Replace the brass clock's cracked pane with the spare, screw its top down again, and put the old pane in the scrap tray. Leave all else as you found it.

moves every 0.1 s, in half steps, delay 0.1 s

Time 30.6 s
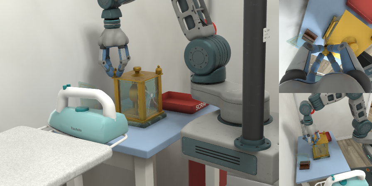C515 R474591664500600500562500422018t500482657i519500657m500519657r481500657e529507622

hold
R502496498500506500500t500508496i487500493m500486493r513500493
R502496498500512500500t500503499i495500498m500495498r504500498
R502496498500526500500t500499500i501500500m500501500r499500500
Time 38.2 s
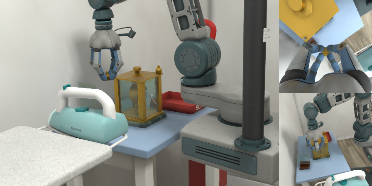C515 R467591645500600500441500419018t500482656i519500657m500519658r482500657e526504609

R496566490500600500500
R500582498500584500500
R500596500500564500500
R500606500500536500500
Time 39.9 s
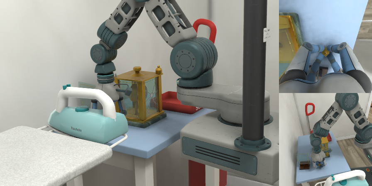C515 R467635643500600500401500483018t500481656i519500657m500519657r482500657e505515617

Rt500499500i501500500m500501500r499500500
Rt500497500i503500500m500503500r497500500
Rt500495500i505500500m500505500r495500500
Rt500486500i514500499m500515499r486500500
Rt500489500m500517499r488500500
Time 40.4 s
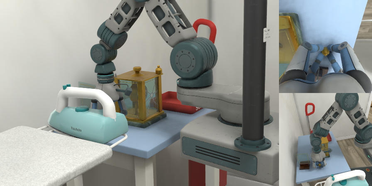C515 R467635643500600500401500484024t500478657i522500658m500521657r478500657e505515617

Ri508500500m500513500
Rm500503500r497500500
Rm500498500
Rt500500501m500497500
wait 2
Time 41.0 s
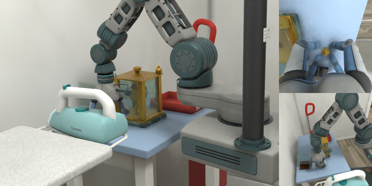C515 R467635643500600500401500483048t500467658i534500658m500534657r467500657e505515617

R500498500
R500494500
R500480500
R500462500
R500438500
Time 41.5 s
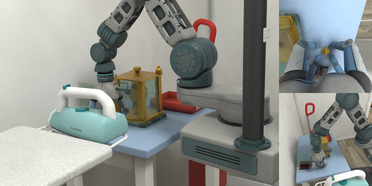C515 R467633643500600500401500483048t500467658i534500658m500534657r467500657e506514617

R500416500
R500400500
R502396500500506500500
R504398501500534500500
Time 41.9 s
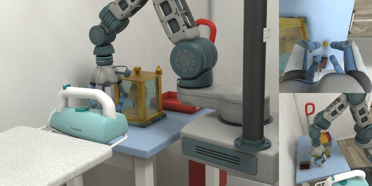C515 R467617643500600500401500483048t500467658i534500658m500534657r467500657e515508611

R507406505500564500500e529484465
R511420508500586498500
R516434510500596498500
R525444516500600498500
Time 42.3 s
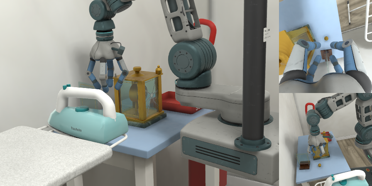C515 R468597644500600500403499523048t500467658i534500658m500534657r467500657e522504604

R531448519500600500500
R538456524500600500500
R543464528500600500500
R548474531500600500500
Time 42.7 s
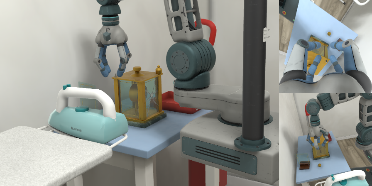C515 R475586648500600500443499582048t500467658i534500658m500534657r467500657e526503600

R551480530500602498500
R554486532500602498500
R554492534500600500500
R554496534500600500500
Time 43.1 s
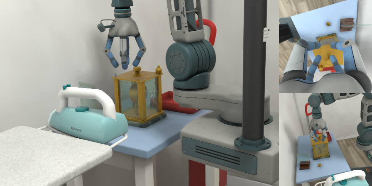C515 R485581654500600500514500599048t500467658i534500658m500534657r467500657e529503598

R554498534500600500500
R554500534502600498500
R554500534502600498500
R554500534500600500500
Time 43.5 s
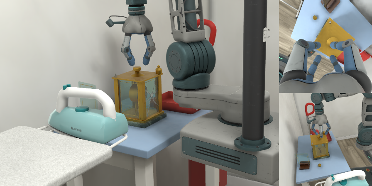C515 R497580661500600500577500564048t500467658i534500658m500534657r467500657e531502599

R556500533500600500500
R556500533500600498500
R550500532500594498500
R534500523502562500500
